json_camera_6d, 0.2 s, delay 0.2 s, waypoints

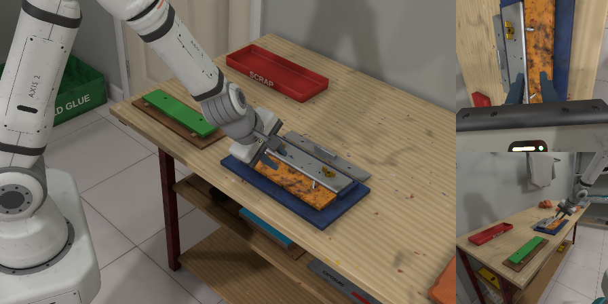R 104 13 1190, 50 45 74, -55 82 -12, 24. Base. Camera 1586, 1 -79 -62
{"arm": {"position": [0.104, 0.013, 1.190], "rotation": [0.664, 0.348, -0.661, -0.554, 0.824, -0.122], "gripper": 0.024}, "base": [0.000, 0.000, 0.000]}

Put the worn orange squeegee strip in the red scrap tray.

{"arm": {"position": [0.091, 0.046, 1.206], "rotation": [0.682, 0.449, -0.577, -0.597, 0.798, -0.085], "gripper": 0.024}, "base": [0.000, 0.000, 0.000]}
